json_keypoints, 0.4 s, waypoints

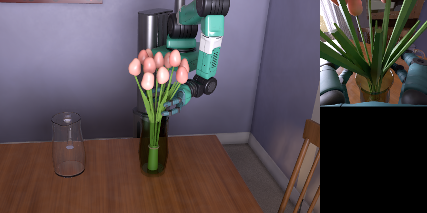R 272 -477 1033, -19 -98 -8, -98 19 1, 92, tips 18 -54 147, 18 53 147, -18 44 147, -18 -43 147. Camera 963 -1427 1539, -53 75 -40, 81 59 3
{"arm": {"points": [294.9, -359.2, 1042.5, 327.3, -487.2, 1032.3, 217.6, -466.3, 1033.2], "thumb": [18.4, -54.4, 146.7], "index": [18.4, 53.3, 147.1], "middle": [-18.4, 43.6, 146.9], "ring": [-18.4, -43.0, 146.8]}}

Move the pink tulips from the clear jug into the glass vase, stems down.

{"arm": {"points": [295.1, -359.2, 1042.6, 344.4, -490.4, 1032.2, 200.9, -463.0, 1033.5], "thumb": [18.4, -74.9, 145.8], "index": [18.4, 74.5, 146.8], "middle": [-18.4, 74.3, 146.9], "ring": [-18.4, -73.8, 146.8]}}
